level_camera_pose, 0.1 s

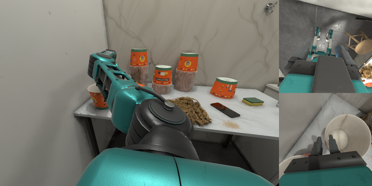R -221 247 787, -22 81 54, 82 -14 55, 25. L -302 173 -40, 0 100 0, 17 0 99, 94. Camera 401, 0 44 90, 100 0 0
R445562447478581554582486555025 L424543240500600500517500599094

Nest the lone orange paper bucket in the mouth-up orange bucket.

R445565447478581554582486555020
